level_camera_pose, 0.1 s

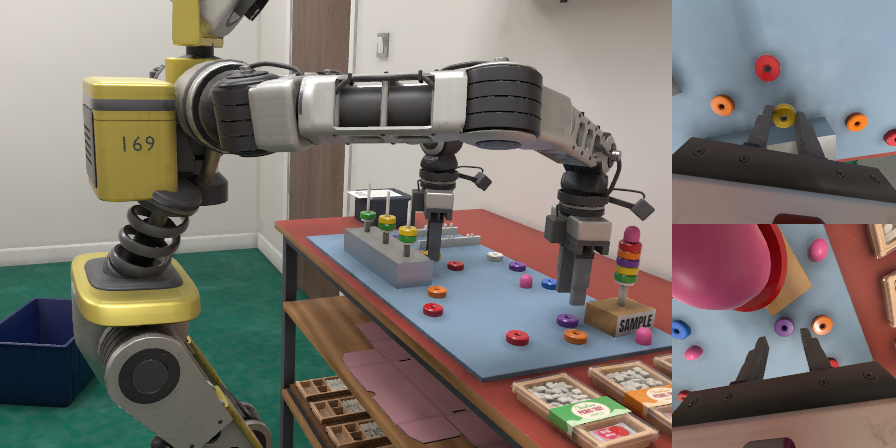R 365 323 911, 0 100 0, 3 0 -100, 44. L 191 336 1137, 0 100 0, -6 0 -100, 30. Base. Camera 386, 1 25 97, 100 -4 0
R591581478500600500503500400044 L548584534500600500494500400030 B500500500

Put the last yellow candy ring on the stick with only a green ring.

L546572536500600500494500400024
